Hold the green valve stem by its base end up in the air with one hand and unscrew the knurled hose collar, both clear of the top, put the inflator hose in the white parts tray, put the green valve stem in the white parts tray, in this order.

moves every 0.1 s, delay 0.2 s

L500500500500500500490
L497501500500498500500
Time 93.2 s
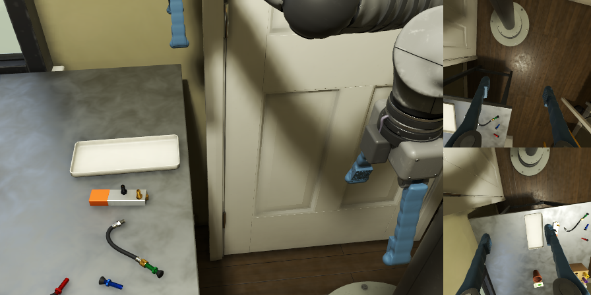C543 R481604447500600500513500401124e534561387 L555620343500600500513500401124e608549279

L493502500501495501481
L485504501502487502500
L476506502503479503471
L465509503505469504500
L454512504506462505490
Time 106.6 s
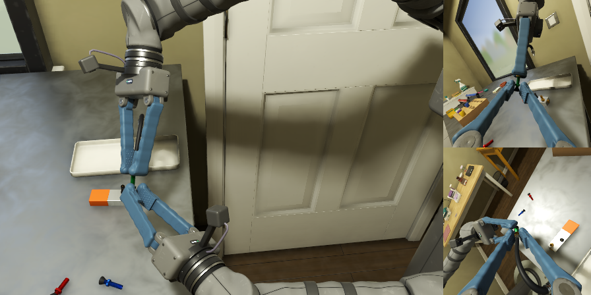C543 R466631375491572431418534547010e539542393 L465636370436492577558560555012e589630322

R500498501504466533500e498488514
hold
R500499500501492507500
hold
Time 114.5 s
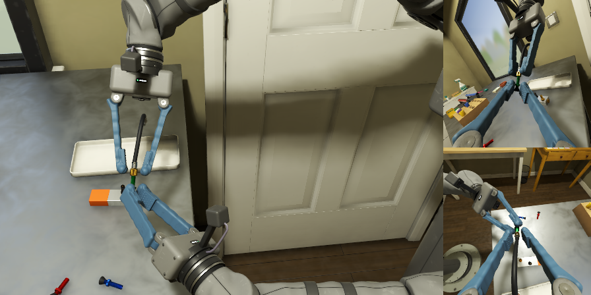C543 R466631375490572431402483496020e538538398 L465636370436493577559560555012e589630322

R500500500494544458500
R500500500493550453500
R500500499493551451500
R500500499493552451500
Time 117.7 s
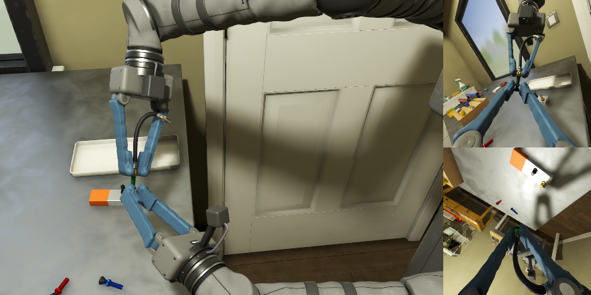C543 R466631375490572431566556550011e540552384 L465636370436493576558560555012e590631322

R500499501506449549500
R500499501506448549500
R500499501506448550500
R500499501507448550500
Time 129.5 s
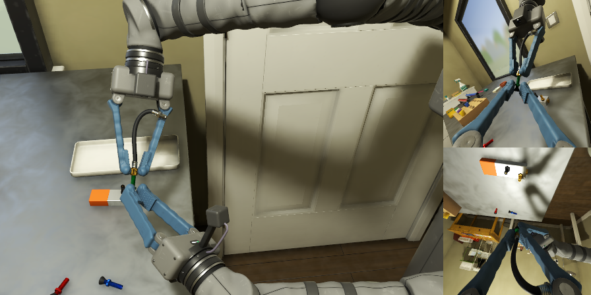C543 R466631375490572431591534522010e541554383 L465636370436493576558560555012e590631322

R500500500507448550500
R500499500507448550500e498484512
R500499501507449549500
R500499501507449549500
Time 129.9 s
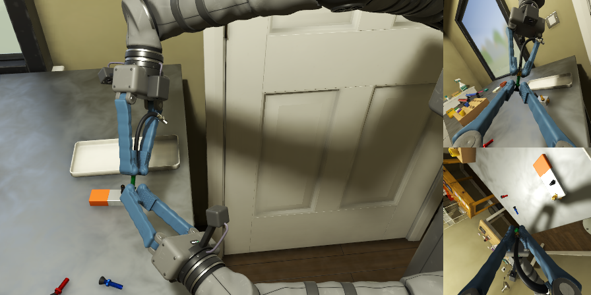C543 R466631375490572431526568568010e540549386 L465636370436493576558560555012e590630322

R500499501507449549500
R500499501506448549500
R500498501506448549500
R500498502507448549500
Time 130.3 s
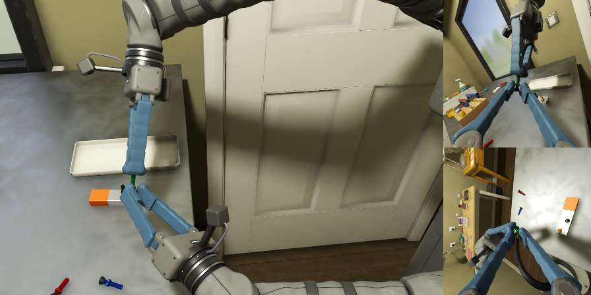C543 R466631375490572432449555566010e540544390 L465636370436492577558560555012e589630322

R500498501507448549500e497483518
R500498501507449549500e497483519
R500498501505461537500e497487516
R500498502502477522500e498493509
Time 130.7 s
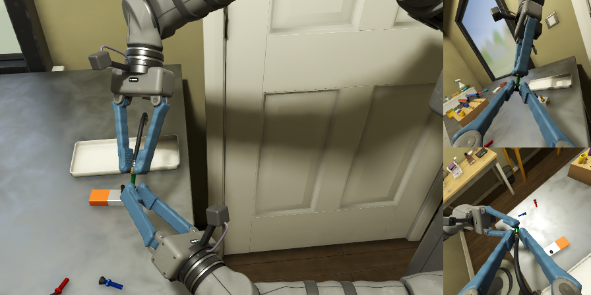C543 R466631375490572432403509523010e539539396 L465636370436492577558560555012e589630322

Re499497504
R500499501
hold
hold
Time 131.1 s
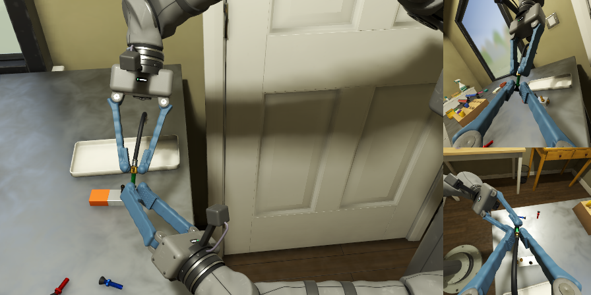C543 R466631375490572431401484497010e538538398 L465636370436492577558560555012e589630322

R500500500500500500500
hold
hold
hold
R500499501500500500510
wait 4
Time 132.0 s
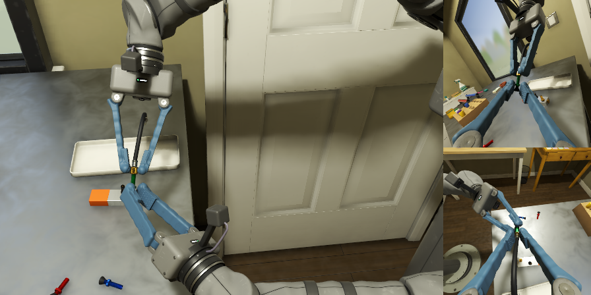C543 R466631375490572431402483496010e538538398 L465636370436492577559560555012e589630322

hold
hold
hold
R500501499
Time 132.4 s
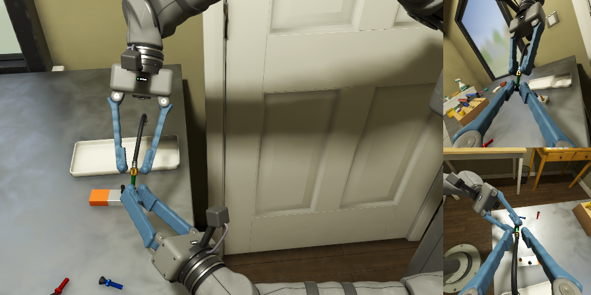C543 R466631376490572431402483496021e538538398 L465636370436493577559560555012e590630322

hold
R500501499500504496500
R500501499498518483500
R500500499496533468500
R500500499494544458500
R500500500494549453500
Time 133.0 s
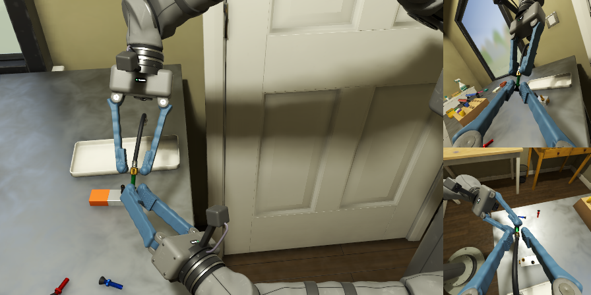C543 R466631375490572431400492506021e538539397 L465636370436493577559560555012e589630322

R500501500494551452500
R500501500494552451500
R500501499493552451500
R500500499493552451500e502512489
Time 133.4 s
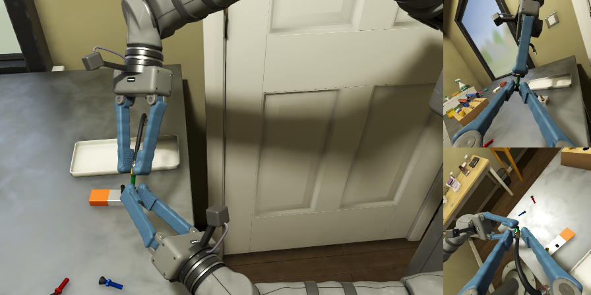C543 R466631375490572432433546558021e539544391 L465636370436493577559560555012e589630322

R500500500493552451500
R500500500493552451500
R500501500493551451500
R500500499493551451500
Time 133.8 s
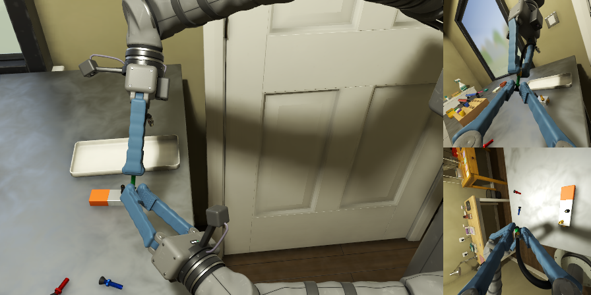C543 R466631375490572431507569572021e540548387 L465636370436493577559560555012e589630322

R500500500493551451500
R500500499493552451500
R500501500493552450500
R500500500493552450500e501513493
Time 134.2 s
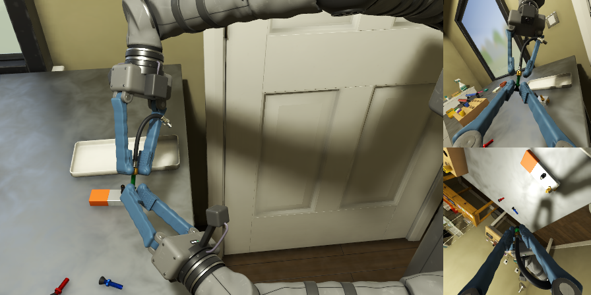C543 R466631375490572431576550542021e541553383 L465636370436493577559560555012e589630322

R500500500493551450500e501512494
R500500499493551451487e501512494
R500501499494551451500e501514493
R500501500494548454500e501513494
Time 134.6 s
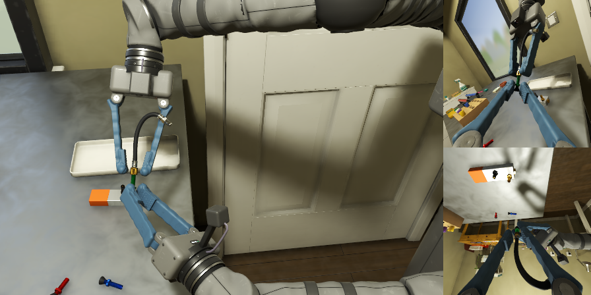C543 R466631375490572431600507494021e541557382 L465636370436493577559560555012e589630322

R500500500496534468500
R500500500498515486500
R500500500501490510500
R500500500504469529500
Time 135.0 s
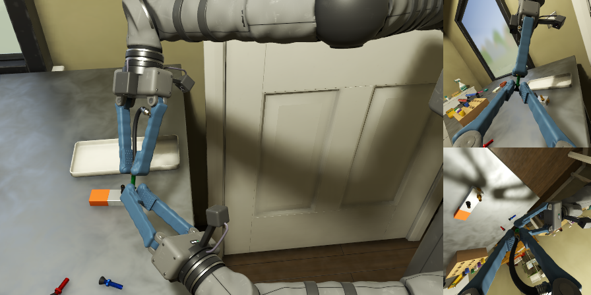C543 R466631375490572432578463450011e541561380 L465636370436493577559560555012e589630322

R500500500506456542497
R500500500506450547497
R500500500506449549497e498484509
R500500500507448549497e498483510
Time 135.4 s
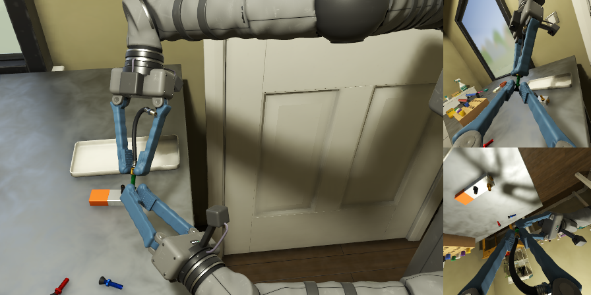C543 R466631375490572431597491477010e541559380 L465636370436492576558560555012e590630322

R500499500507449549497
R500499500507449549497
R500500500507449549497
R500500500507448549497
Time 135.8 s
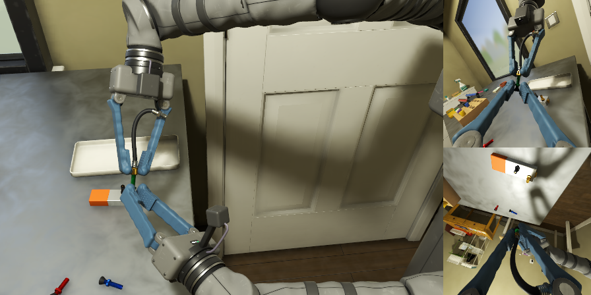C543 R466631375490572431584543533010e541554383 L465636370436492576558560555012e590631322

R500500500507448549497
R500499500507448549497
R500499501506448549500e498483513
R500499501506448549500e497483515
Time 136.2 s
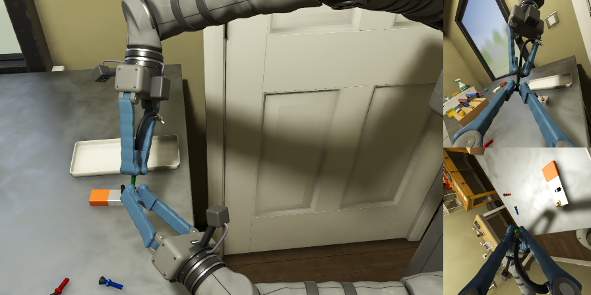C543 R466631375491572432521569570010e540550386 L465636370436492577558560555012e590630322

R500499501506448549500e497483516
R500499501506449549500
R500498501506449549500
R500498502506449549500
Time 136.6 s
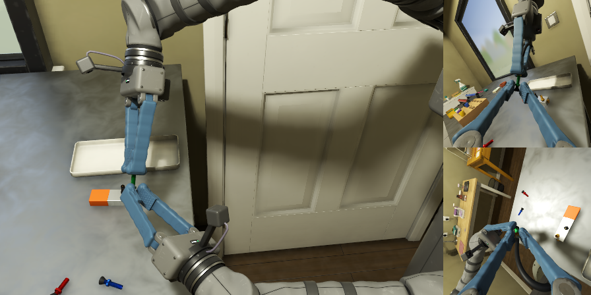C543 R466631375491572431437549560010e539544391 L465636370436492577558560555012e589630322

R500498502507448549500
R500498502506452546500
R500498502505466533500
R500499502502481518500
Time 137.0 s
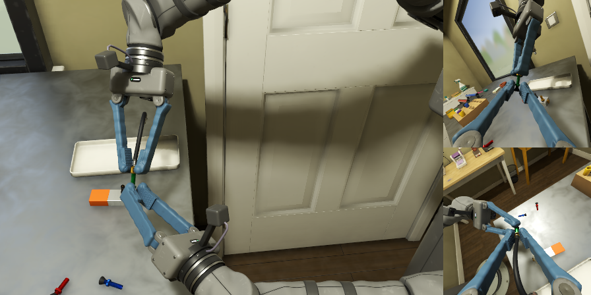C543 R466631375490572431402506520010e539541395 L465636370436492577558560555012e589630322

R500499501
hold
hold
R500498501500501500510
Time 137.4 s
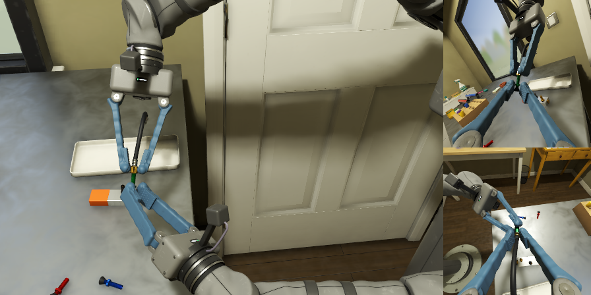C543 R466631375491572431401484496010e538538397 L465636371436492577559560555012e589630322

R500499501
hold
hold
R500500500
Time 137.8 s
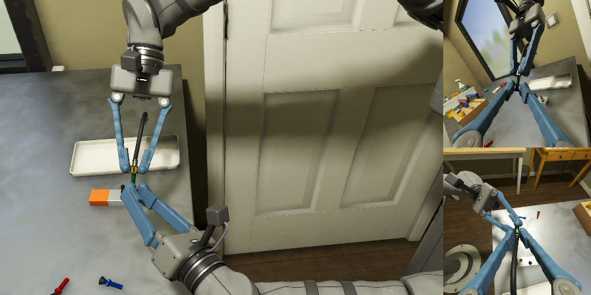C543 R466631375490572431401483497013e538538397 L465636370436492577559560555012e589630322

hold
R500501499
hold
R500501499
R500501499499509490500
R500501499497525476500
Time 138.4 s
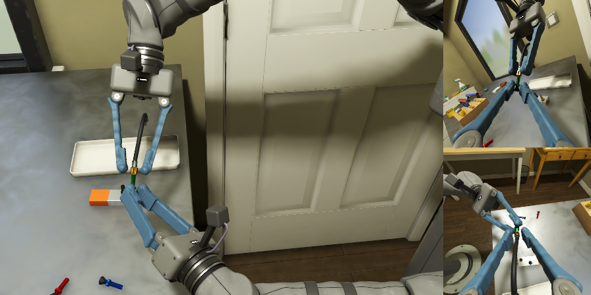C543 R466631376490572431401484497021e538538397 L465636370436493577559560555012e589630322

R500500500495539463500
R500500499494547455500
R500500500494550453500e502512488
R500501500493551452500
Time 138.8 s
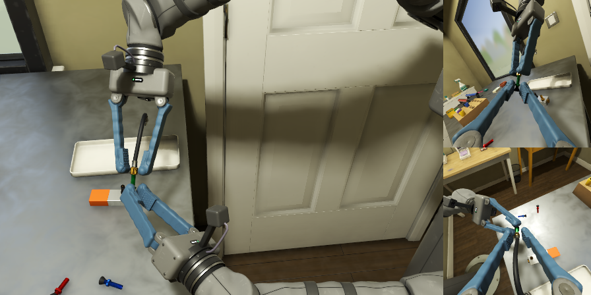C543 R466631375490572431403510524021e539540395 L465636370436493577559560555012e589630322

R500501499493551452500
R500500500493551451500
R500500499493551451500
R500500500493551451500
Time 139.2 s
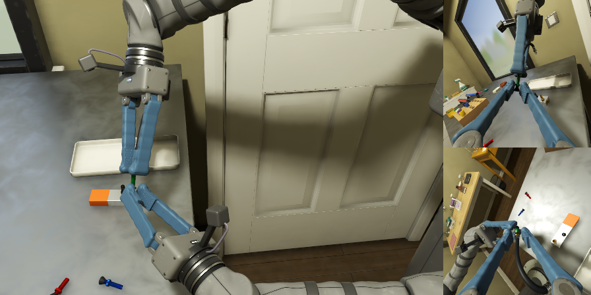C543 R466631375490572431449555566021e539544391 L465636370436493577559560555012e589630322

R500500500494551452500
R500501500494551452500
R500500499493551452500
R500501499493551451500e501513492
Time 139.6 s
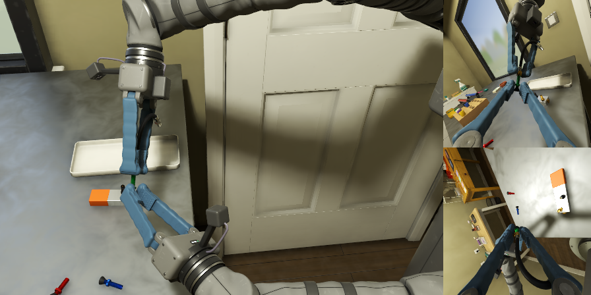C543 R466631375490572432534567566021e540550385 L465636370436493577559560555012e589630322

R500500500493551451500e500512493
R500500500493551451487e500512494
R500500500493551452500e501513493
R500501499493550452500
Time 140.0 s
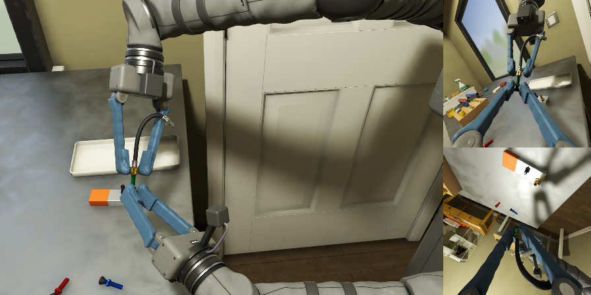C543 R466631375490572431590535524021e541555383 L465636370436493577559560555012e589630322

R500501499495541461500
R500500500497525475500
R500500500500502498500
R500500500503478520497
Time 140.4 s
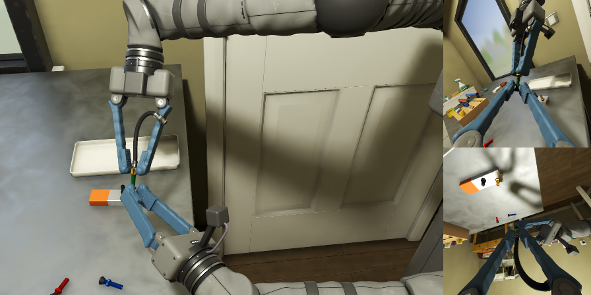C543 R466631375490572431597491477010e541558381 L465636370436493577559560555012e589630322

R500500500505462537497
R500500500506453545497
R500500500506450548497e498484509
R500500500506449548497
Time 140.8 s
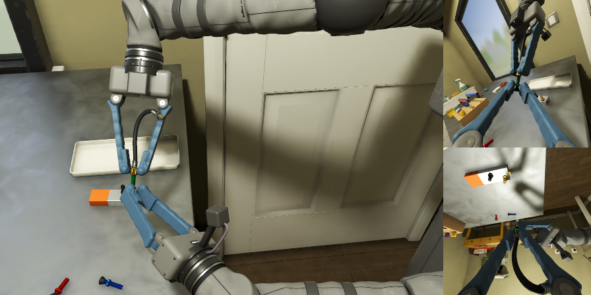C543 R466631375490572431597521508010e541556382 L465636370436493576558560555012e590630322

R500500500507449548497
R500500500507449549500
R500500500507449549500
R500500500506449549500
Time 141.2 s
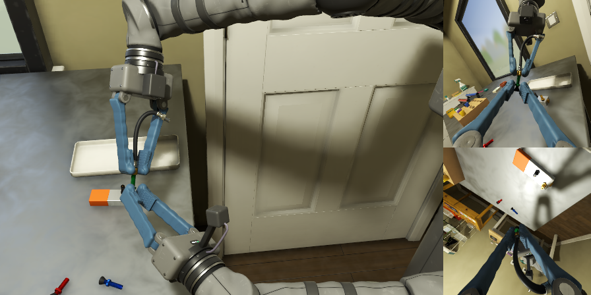C543 R466631375490572431555561557010e540551385 L465636370436492576558560555012e590631322

R500499501506449548500e498484513
R500499501507449548500e498484514
R500499501507449548500
R500499501507449549500
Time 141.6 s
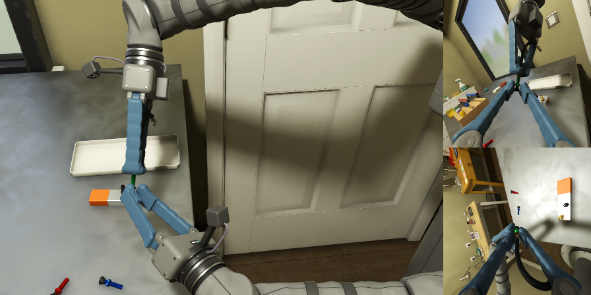C543 R466631375491572431480566572010e540547388 L465636370436492576558560555012e590630322

R500499501506449549500
R500498501506449549500
R500498501506449548500
R500498501507449548500
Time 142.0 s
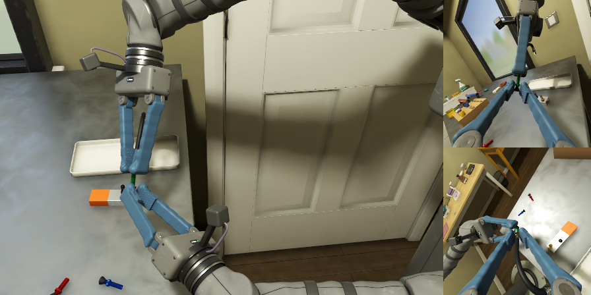C543 R466631375490572431416531545010e539542393 L465636370436492577558560555012e589630322

R500498501505459539500
R500498501503474525500
hold
hold
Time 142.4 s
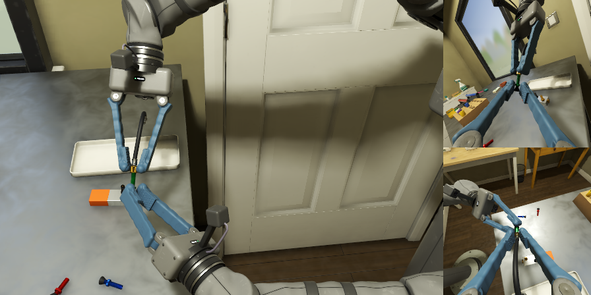C543 R466630376490572431401489503010e539539396 L465636370436492576558560555012e589630322

hold
hold
R500495505
R500490512500501500500
R494483525500504500500
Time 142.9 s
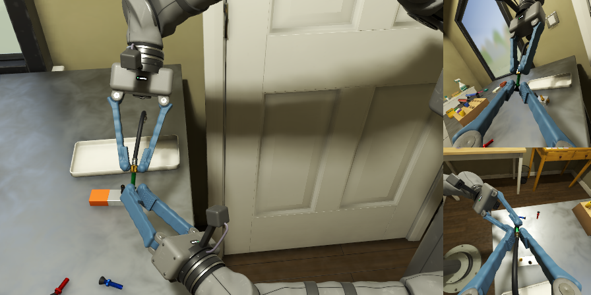C543 R466630376490572431401484497010e538538397 L465636370436493577559560555012e589630322

R486481537500509499500
R469488547499517499500e489496522
R454498552497525499500
R442509554496531499500
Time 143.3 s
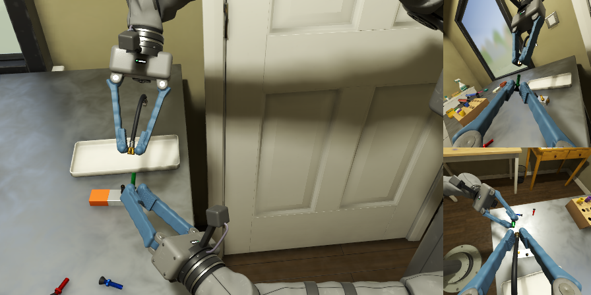C543 R463625384487572432401484502010e538535400 L465636370436493577559560555012e589630322

R436516553494534500500
R436523551493535501500
R439530547491535502500e476545502
R450541539490535502500e480556488
